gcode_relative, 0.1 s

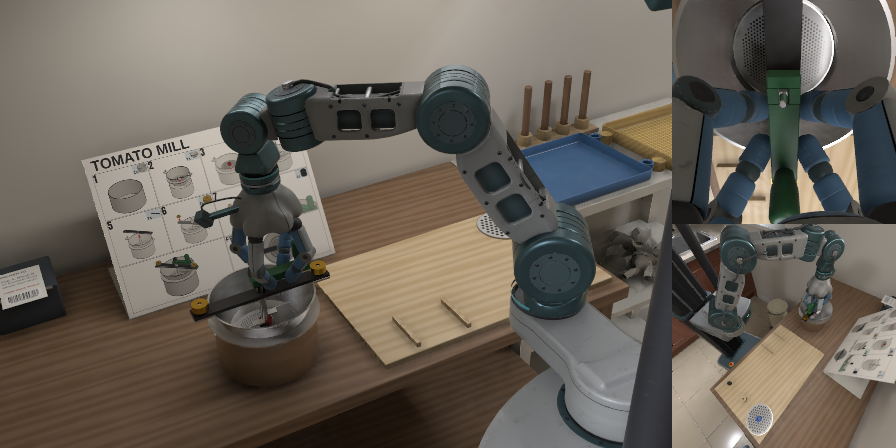R 554 206 159, -1 -4 -100, 50 -87 3, 31, tips 0 -25 156, 25 0 156, 0 25 156, -25 0 156. Camera -303 773 861, 66 -54 -52, -66 -75 -6

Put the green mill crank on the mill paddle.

G91 G1 X0.0 Y0.0 Z0.0 A0.0 B0.0 C0.0 S16.7
M100 (thumb) 0.0 -2.4 1.6
M100 (index) 4.5 -1.0 3.0
M100 (middle) 0.0 4.6 3.1
M100 (ring) -4.7 -1.0 3.1
